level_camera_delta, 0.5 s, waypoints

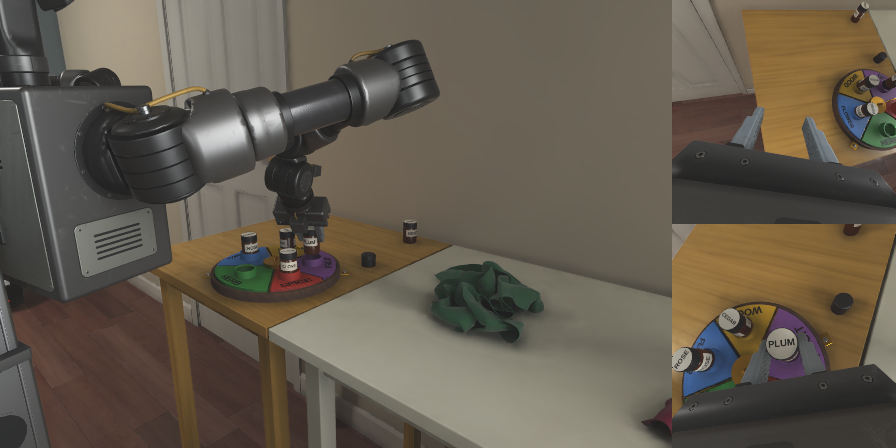R -63 323 1023, 14 77 63, 98 -1 -21, 37. L -413 211 1259, 59 77 25, 39 0 -92, 55. Camera 1237, -1 28 96, 100 2 0

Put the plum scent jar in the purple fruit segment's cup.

R500505500500500500495 L500500500
